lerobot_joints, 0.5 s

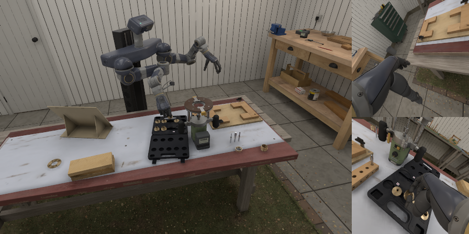R joints -68 86 88 126 -63 -59 -20, 451 -225 58, 18 12 -98, 76 -65 6, 2, tips 18 34 106, 19 57 107, 6 45 63, -10 43 56, -22 42 51. L joints 75 77 -50 111 72 -98 24, 438 344 164, 0 0 -100, -100 0 0, 96, tips 15 12 123, 21 -106 124, 4 -106 125, -13 -107 122, -28 -104 102. Torso joints 412. Base. Camera 1156 -1069 774, -51 66 -55, 81 58 -6
{"right_j1.pos": -68.1, "right_j2.pos": 85.6, "right_j3.pos": 88.4, "right_j4.pos": 126.0, "right_j5.pos": -62.9, "right_j6.pos": -58.6, "right_j7.pos": -19.9, "right_grip.pos": 2, "right_thumb_x.pos": 18.0, "right_thumb_y.pos": 34.3, "right_thumb_z.pos": 105.9, "right_index_x.pos": 19.2, "right_index_y.pos": 56.9, "right_index_z.pos": 107.4, "right_middle_x.pos": 6.4, "right_middle_y.pos": 44.8, "right_middle_z.pos": 63.0, "right_ring_x.pos": -10.0, "right_ring_y.pos": 43.0, "right_ring_z.pos": 55.9, "right_little_x.pos": -21.8, "right_little_y.pos": 42.1, "right_little_z.pos": 51.1, "left_j1.pos": 74.7, "left_j2.pos": 77.3, "left_j3.pos": -50.4, "left_j4.pos": 110.7, "left_j5.pos": 72.4, "left_j6.pos": -98.2, "left_j7.pos": 23.7, "left_grip.pos": 100, "left_thumb_x.pos": 15.1, "left_thumb_y.pos": 12.0, "left_thumb_z.pos": 123.1, "left_index_x.pos": 21.1, "left_index_y.pos": -105.7, "left_index_z.pos": 124.2, "left_middle_x.pos": 4.0, "left_middle_y.pos": -106.2, "left_middle_z.pos": 125.3, "left_ring_x.pos": -12.5, "left_ring_y.pos": -106.9, "left_ring_z.pos": 121.5, "left_little_x.pos": -28.1, "left_little_y.pos": -104.4, "left_little_z.pos": 102.2, "t1.pos": 412.5, "forward.pos": 0.0, "left.pos": 0.0, "turn_left.pos": 0.0}

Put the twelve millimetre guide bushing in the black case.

{"right_j1.pos": -68.3, "right_j2.pos": 82.3, "right_j3.pos": 91.9, "right_j4.pos": 124.2, "right_j5.pos": -61.1, "right_j6.pos": -56.5, "right_j7.pos": -18.7, "right_grip.pos": 0, "right_thumb_x.pos": 18.4, "right_thumb_y.pos": 42.4, "right_thumb_z.pos": 101.9, "right_index_x.pos": 20.5, "right_index_y.pos": 48.3, "right_index_z.pos": 102.3, "right_middle_x.pos": 6.5, "right_middle_y.pos": 44.6, "right_middle_z.pos": 63.5, "right_ring_x.pos": -10.1, "right_ring_y.pos": 43.3, "right_ring_z.pos": 55.8, "right_little_x.pos": -21.4, "right_little_y.pos": 42.1, "right_little_z.pos": 51.1, "left_j1.pos": 74.7, "left_j2.pos": 77.3, "left_j3.pos": -50.4, "left_j4.pos": 110.8, "left_j5.pos": 72.4, "left_j6.pos": -98.2, "left_j7.pos": 23.7, "left_grip.pos": 100, "left_thumb_x.pos": 15.1, "left_thumb_y.pos": 12.0, "left_thumb_z.pos": 123.1, "left_index_x.pos": 21.1, "left_index_y.pos": -105.7, "left_index_z.pos": 124.2, "left_middle_x.pos": 4.0, "left_middle_y.pos": -106.2, "left_middle_z.pos": 125.3, "left_ring_x.pos": -12.5, "left_ring_y.pos": -106.9, "left_ring_z.pos": 121.5, "left_little_x.pos": -28.1, "left_little_y.pos": -104.4, "left_little_z.pos": 102.2, "t1.pos": 412.5, "forward.pos": 0.0, "left.pos": 0.3, "turn_left.pos": 0.0}
